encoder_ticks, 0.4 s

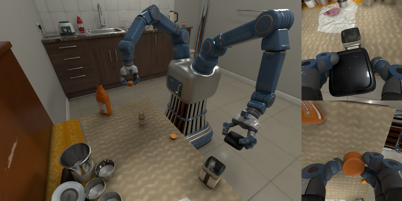R joints -17 58 3 75 -26 57 -147, 550 11 266, 0 1 -100, -100 -4 0, 29, tips 0 -26 115, 15 26 117, -15 26 117. L joints 74 36 -7 112 103 48 -83, 275 600 189, 77 16 -61, 12 -99 -11, 64, tips 0 45 116, 15 -31 115, -16 -51 117. Torso joints 81. Camera 802 795 681, -37 -73 -57, -89 46 -1
1850,2708,2086,2899,1755,2695,378,29,0,-26,115,15,26,117,-15,26,117,2892,2456,1973,3322,3221,2599,1107,64,0,45,116,15,-31,115,-16,-51,117,81

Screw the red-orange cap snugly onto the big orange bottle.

1883,2752,2107,2670,1765,2864,264,14,0,-18,111,14,18,114,-15,18,114,2892,2457,1974,3323,3223,2600,1104,49,0,30,113,15,-31,115,-13,-28,114,81
